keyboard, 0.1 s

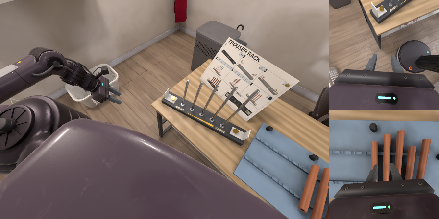R 700 596 -23, 14 97 20, 80 1 -59, 36. L -228 508 359, 48 87 12, 24 0 -97, 41. Base. Head 31 60. Camera 698, 0 87 50, 100 0 0

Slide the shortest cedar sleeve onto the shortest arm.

R> d11 f3 s22 k2 e1 j2
